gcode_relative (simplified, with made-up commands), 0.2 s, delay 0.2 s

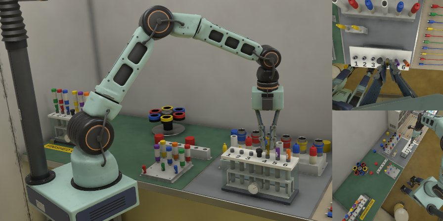R 524 -243 1047, 0 0 -100, 58 -81 0, 11. Base. Camera -589 -1055 1640, 62 72 -32, 74 -67 -7

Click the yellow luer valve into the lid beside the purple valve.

G91 G1 X0.3 Y0.1 Z-10.1 A-0.5 B0.0 C0.0 S0.0
